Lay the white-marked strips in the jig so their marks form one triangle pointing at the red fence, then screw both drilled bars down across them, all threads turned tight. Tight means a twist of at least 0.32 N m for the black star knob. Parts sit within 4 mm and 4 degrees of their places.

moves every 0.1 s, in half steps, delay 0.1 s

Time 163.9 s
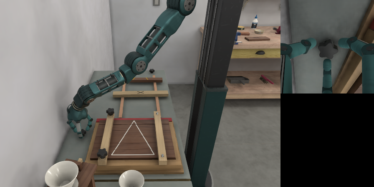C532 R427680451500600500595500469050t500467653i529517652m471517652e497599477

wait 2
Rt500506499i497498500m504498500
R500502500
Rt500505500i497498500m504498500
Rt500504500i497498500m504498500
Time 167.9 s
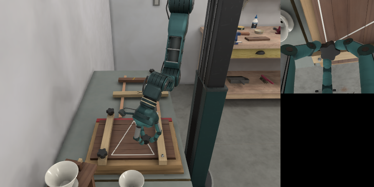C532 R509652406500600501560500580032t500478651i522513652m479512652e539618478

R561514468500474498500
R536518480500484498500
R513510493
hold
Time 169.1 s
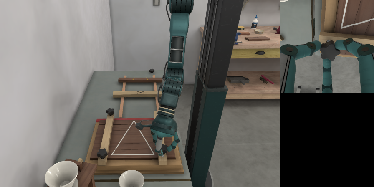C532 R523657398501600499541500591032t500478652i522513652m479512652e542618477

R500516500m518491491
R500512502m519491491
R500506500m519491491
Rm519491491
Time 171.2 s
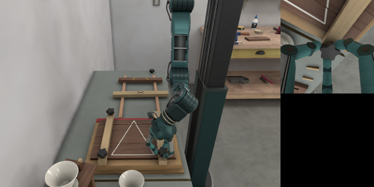C532 R522660399499600499600501502032t500478652i522513652m479512652e545612465

Rt500510496i485492493m515493493
R500498500t500504499i494497498m506497498
Rt500499500i501500500m499500500
Rt500499500m499501500
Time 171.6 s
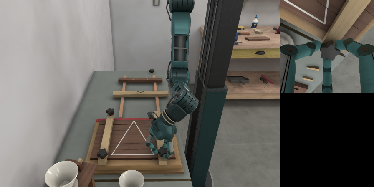C532 R522660399499600499600501501032t500477652i523513652m479512652e545612465

R500500500t500498500i501501500m499501500
Rt500498500i501501500m498501500
Rt500494500i504502500m496502500
Rt500488500i510506500m491505500
Rt500484500i514508500m487507500
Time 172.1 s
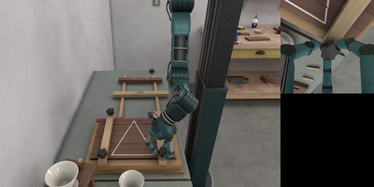C532 R522660399499600499600501501040t500473652i526515652m476514652e545612465

Rt500482500i516509500m484509500
Rt500485500i512507500m487508500
Ri507504500
hold
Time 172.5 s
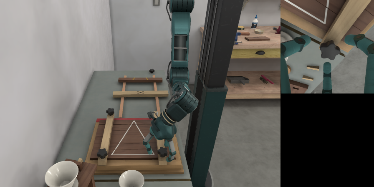C532 R522660399499600499600501501078t500453653i542524652m460523653e545612465

Rm498501500
hold
hold
R531498487
R560496476502500498500
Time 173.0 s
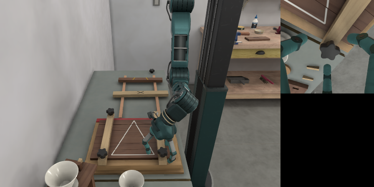C532 R523660398499600499600501501086t500449653i545526652m456525652e545612465

R553498483
R526498499
R505500514
R496500522
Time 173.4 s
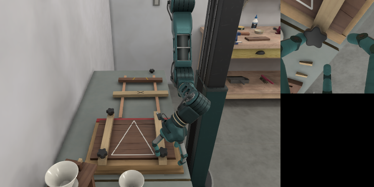C532 R532659396500600500600500501087t500447653i545526652m456525652e549610462

R499500534t500503500
R510500541
R530502537t500504500
R545502524t500506499
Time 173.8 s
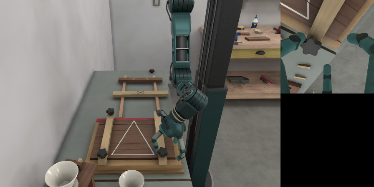C532 R532659402500600500600500501089t500445653i545526652m456525652e549614467

R550500497t500508499
R545500469t500510499
R527498443t500509500
R500500436
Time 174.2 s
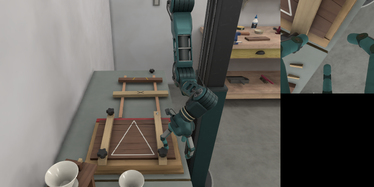C532 R541659402500600500600500500083t500453652i545526652m456525652e552614467

R471502451t500499501
R452502477t500496501
R451500509t500493501
R457500534t500492501
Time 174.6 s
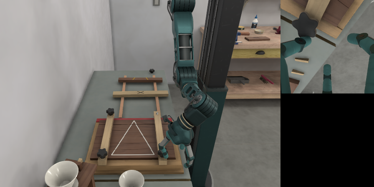C532 R536660393500600500600500502081t500456652i545526652m456525652e551609460

R477502550t500492500
R500502560t500496500
R527502550t500501500
R545500530t500503500
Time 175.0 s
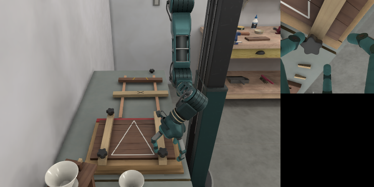C532 R532660402500600500600500502089t500444653i545526652m456525652e549613467

R550500499t500505500
R543502472t500506500
R525500449t500507499
R505498431t500508499
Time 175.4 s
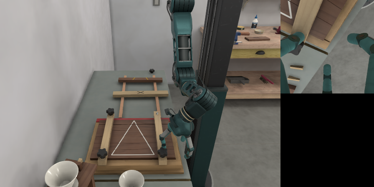C532 R541660404500600501600500499087t500447653i545526652m456525652e552614468

R474500440
R452504464
R446502501t500495501
R455498532t500493501
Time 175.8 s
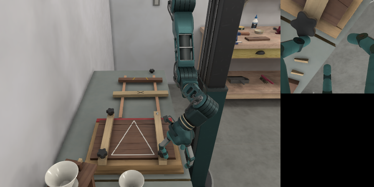C532 R535660393500600500600500501083t500454651i545526652m456525652e550609460

R475498551t500493501
R498502558t500497501
R525502548
R543500528t500503500
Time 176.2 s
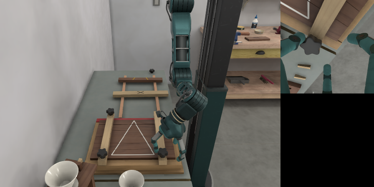C532 R532660402500600500600500502089t500445653i545526652m456525652e549613466

R548500499t500505500
R544502474t500507500
R525500451t500507500
R505498431t500508499
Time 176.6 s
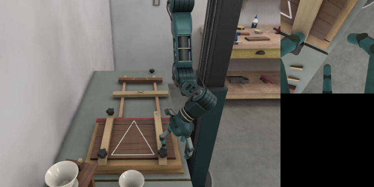C532 R541661404500600501600500499087t500448653i545526652m456525652e552614468

R476500440
R454502464t500496500
R448502499t500494501
R453500529t500492501
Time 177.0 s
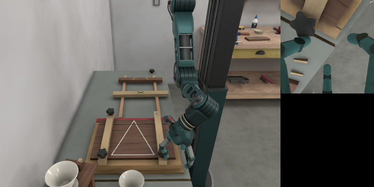C532 R537660393500600500600500501082t500455652i545526652m456526652e551609460

R470500541t500492501
R486502544t500495500
R492500539
R487500533t500501500
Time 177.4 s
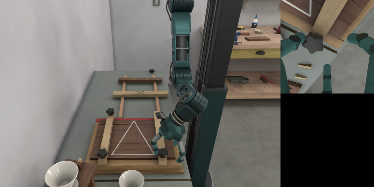C532 R531660401500600500600500502088t500445653i545526652m456526652e548613467

R488500519t500503500
hold
hold
hold
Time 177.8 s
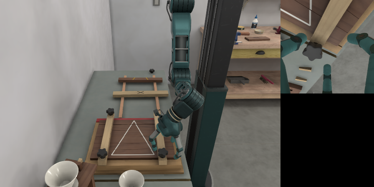C532 R529660404500600500600500501087t500448653i545526652m456526652e548615469

R498478502498500502500t500503500i498499500m502499500
R493458509492500505500t500508500i493496500m507496500
R467456533473498513500t500512500i490494500m510494500
R440466562454496525500t500512500i490494500m510494500
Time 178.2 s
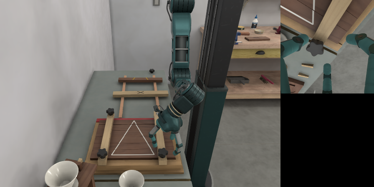C532 R528655405497600495600503502077t500453653i541524652m460523653e548615470

R420478584451496531500t500512500i490494500m510494500
R409488593457496530500t500502499i497499499m503498499
R407494593470496527500t500507498i491495498m509495498
R406498589484496524500t500504500i497498500m503498500
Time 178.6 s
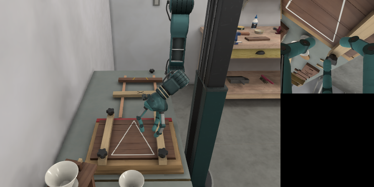C532 R510650422479590463597523501056t500464652i531518652m469518652e548624500

R406500585498498518500i497498501m503498501
R406502587507498513500t500502500i497498500m503498500
R406502589515498507500t500509497i488493496m512493496
R408500591522496498500t500499500i500500501m499500500
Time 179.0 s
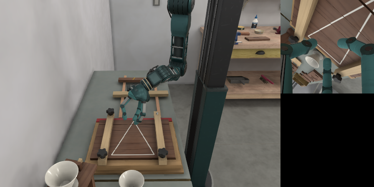C532 R490650440470587462594534503044t500470652i526515652m474515652e553623518

R409502593531494489500t500497501i503502501
R410506591538494478500
R416518585543494468500
R423530576542492460500
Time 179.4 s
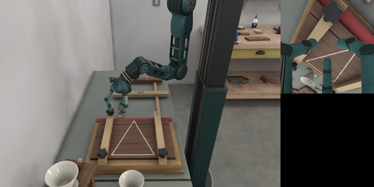C532 R471651460482597482597520514045t500469652i526515652m473515652e551624510

R450540549529494471500
R480544522515498487500
R501532508
hold
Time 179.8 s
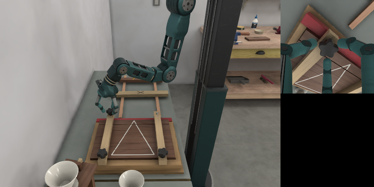C532 R462660470501600500598499519046t500469652i527516652m473516652e536623502

hold
R500500498
hold
hold
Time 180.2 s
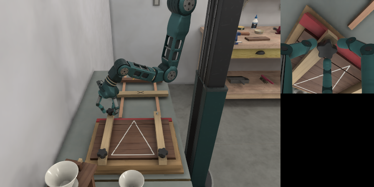C532 R463661470500600500598500519046t500469652i527516652m473516652e536623502

Rt500505500i496498500m504498500
hold
Rt500505500i496498500m504498500
Rt500499500i496498500m504498500
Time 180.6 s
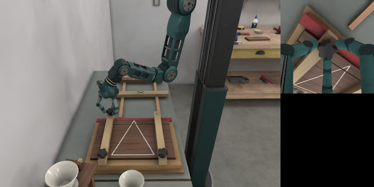C532 R463661470500600500598500519040t500471653i524514652m476514652e536623502

Ri496498500m504498500
Ri496498500m504498500
Rt500506498i495497498m505497498
Rt500519493i480489489m520489489
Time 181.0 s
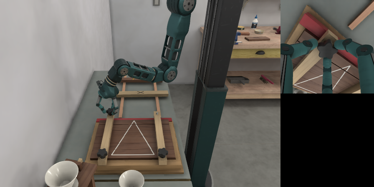C532 R463661470500600500598500519037t500470653i521512653m478512653e536623502

Rt500529486i468482478m532482478
Rt500532483i464479473m536479473
R500498500500510500500
R502498500500530500500t500530484
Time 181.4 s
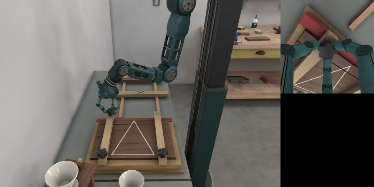C532 R463661470500600500598500518032t500474652i520511651m480511651e536623502

R502498500500556500500
R502498498500582500500i465480474
R499498494500588500500t500527486i466481475m536480474
R499498492500570502500
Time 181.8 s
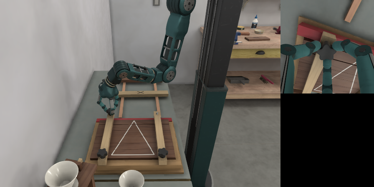C532 R463661471500600500597500476029t500477651i517510651m478513652e534623500

R497496490500544502500i468483475m538479473
Rt500524487i468484476m538479473
Ri468484476m539479473
Ri468485476m539479473
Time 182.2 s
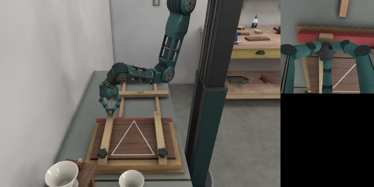C532 R463661471500600500590500456029t500478650i516509651m477513652e532622497

Ri468485476m539479473
Rt500514494i481491489m524487488
Rt500501499i498499499m503498499
Rt500499500i501500500m500500501
Rt500498500i501501500m499500500
Rt500498500i501501499
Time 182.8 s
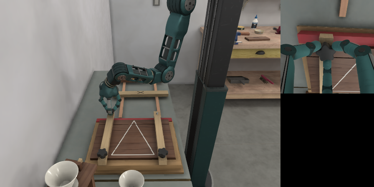C532 R463661471500600500589500454032t500477651i518510652m475515653e531622497

Rt500497500i501501499m499500499
Rt500493501i508504500m496502500
Rt500493501i509505500m495503499
Rt500494501i509505500m497502500
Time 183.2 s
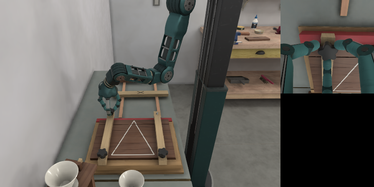C532 R462661470500600500588500452040t500473651i522513652m473516652e531622497

R502500498500502500500t500497501m499500500
R500498502i501501501
R498490502i499499501
R500482502m501499500
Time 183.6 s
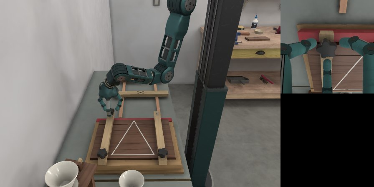C532 R463660469500600500587500451052t500467652i531518652m470517652e531621496

R500476500
R500478498
R500488500
hold
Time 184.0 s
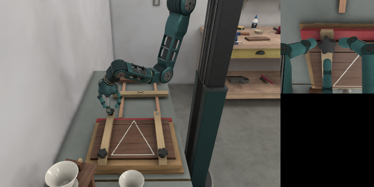C532 R463656469500600500587500451050t500467652i529517653m471517652e530621495

hold
R500500500
R501498510499502506500
R499494530496508522500
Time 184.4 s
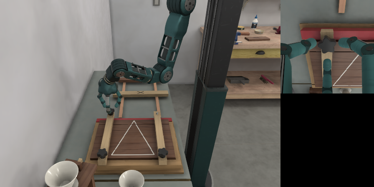C532 R463656470500600500587500451050t500467652i529517653m471517652e530621495

R498496560494518539500
R497500593493528555500t500499500
R495506617494534559500
R494510627499536552500
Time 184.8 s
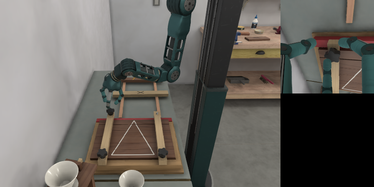C532 R461655485468595498575524438050t500467652i529517653m471517652e549624509

R490514630504538540500
R488518628506538525500
R492520627510540517500
R498520629513538511500
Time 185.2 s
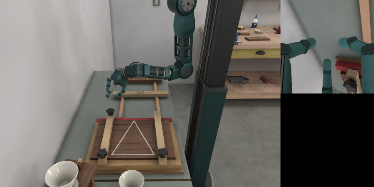C532 R459657509447584509550540423051t500466652i529517653m471517652e560623512

R509518632515536505500
R521518633514534503500
R529516630514532501500
R538518625514528499500
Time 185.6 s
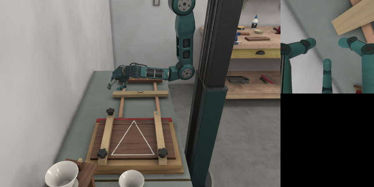C532 R460661538448580530527549417051t500466652i529517653m471517652e561623509

R546516622514526497500
R554516621512524495500
R562514619510520495500
R569514614507518493500
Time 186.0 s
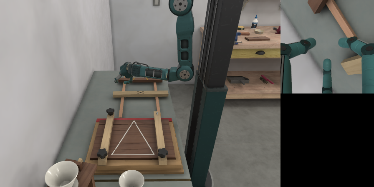C532 R470664564456577546513556418051t500466652i529517653m471517652e561623505

R577512611505516493500
R579512609501516492500
R581510607497516490500
R581510609491514489500
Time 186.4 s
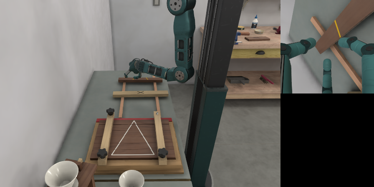C532 R486667588465578553506558419051t500466652i529517653m471517652e557623501

R581508607485512487500
R578506603478512484500
R574506597472510483500
R572510596464510481500
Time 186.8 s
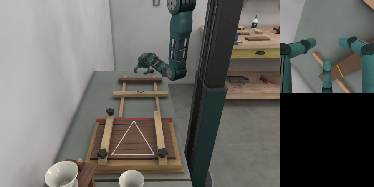C532 R503669610477586546503548412051t500466652i529517653m471517652e548624509

R567512590458508480500
R551510573462506482500
R535506549471506487500
R518502522483504494500
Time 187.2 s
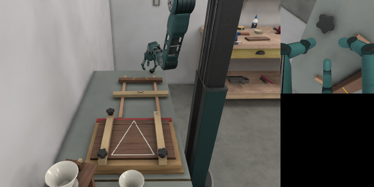C532 R519672629492598519502519402051t500466652i529517653m471517652e540618539

hold
hold
hold
R507508513491500495500
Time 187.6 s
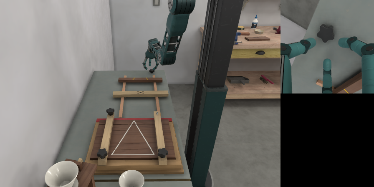C532 R520672630494599514501514401051t500466652i529517653m471517652e540617541

R516516525483502492500
R517524529481502492500
R514532521483502494500
R507530509
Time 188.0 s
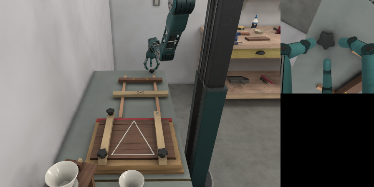C532 R523676634499600503500503400051t500466652i529517653m471517652e538611552

R502522502498500498500
R500512498
R500504498
hold
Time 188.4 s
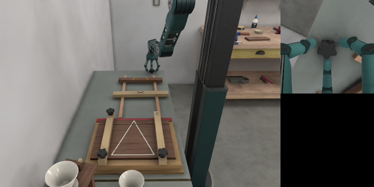C532 R524680635500600500500500400051t500466652i529517653m471517652e538610554

hold
Rt500502500i497498500m502499500
R500500500t500505500i495497500m504498500
hold
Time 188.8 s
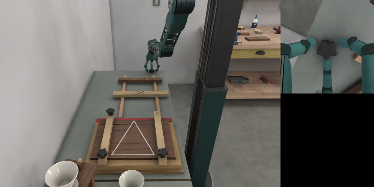C532 R524681635500600500500500400048t500467652i528516653m472516652e538610554

R500500500t500504500i495497500m504498500
Rt500504500i495497500m504498500
Rt500504500i495497500m504498500
Rt500504500i495497500m504498500
